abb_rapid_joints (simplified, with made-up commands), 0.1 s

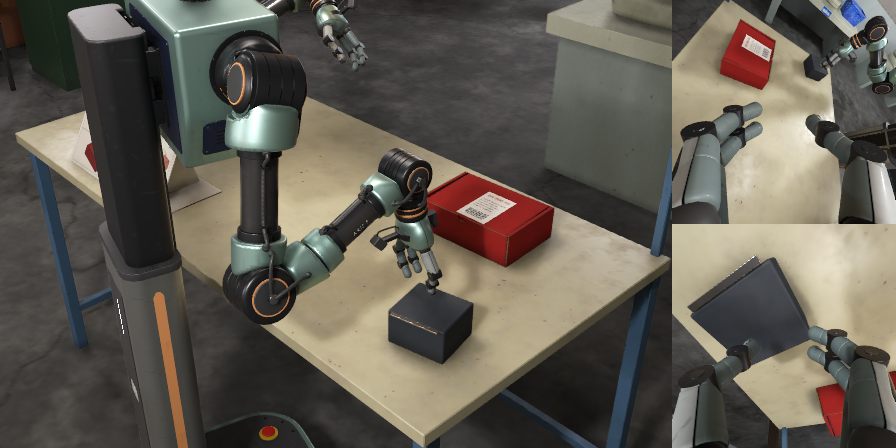R joints -17 12 135 11 -107 -81, 341 -261 117, 17 0 -99, 0 100 0, 50, tips 0 -34 146, 12 33 147, -12 33 147. L joints 26 46 83 103 -106 50, 495 323 317, -1 -83 -56, -82 -31 47, 45, tips 0 32 146, 12 -30 147, -12 -31 147. Torso joints 773. Base. Camera -365 -1380 1048, 37 77 -52, 90 -44 -3
T_ROB_R: MoveAbsJ [-17.1,12.1,134.5,11.5,-106.7,-81.1], v10, fine, tool0;
T_ROB_R: g_MoveTo 49.6;
T_ROB_R: Set_thumb [0.0,-33.9,145.6];
T_ROB_R: Set_index [11.5,32.7,146.8];
T_ROB_R: Set_middle [-11.5,32.9,146.5];
T_ROB_L: MoveAbsJ [26.3,45.7,83.0,102.8,-106.3,49.7], v10, fine, tool0;
T_ROB_L: g_MoveTo 45.2;
T_ROB_L: Set_thumb [0.0,31.7,145.6];
T_ROB_L: Set_index [11.5,-30.4,146.8];
T_ROB_L: Set_middle [-11.5,-30.7,146.7];
Set_torso [772.8];
Set_base [0.0,0.0,0.0];

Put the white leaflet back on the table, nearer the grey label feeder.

T_ROB_R: MoveAbsJ [-16.9,12.3,134.3,11.6,-106.6,-81.0], v10, fine, tool0;
T_ROB_R: g_MoveTo 50.0;
T_ROB_R: Set_thumb [0.0,-33.6,145.5];
T_ROB_R: Set_index [11.5,32.8,146.7];
T_ROB_R: Set_middle [-11.5,33.5,146.4];
T_ROB_L: MoveAbsJ [24.8,49.6,83.5,106.0,-104.9,50.9], v300, fine, tool0;
T_ROB_L: g_MoveTo 45.7;
T_ROB_L: Set_thumb [0.0,31.9,145.5];
T_ROB_L: Set_index [11.5,-30.5,146.8];
T_ROB_L: Set_middle [-11.5,-30.9,146.8];
